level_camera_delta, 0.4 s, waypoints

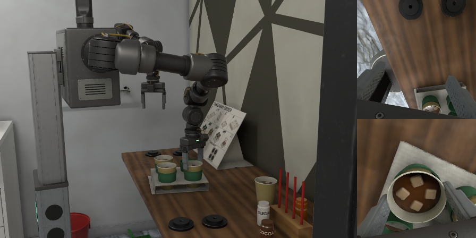R 54 513 1596, 0 100 0, -70 0 -72, 79. L -129 328 1965, 0 100 0, 97 0 -25, 93. Base. Camera 614, 0 20 98, 100 1 0

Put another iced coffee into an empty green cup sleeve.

R501502500500500500491 L500500500500500500500 B500500500
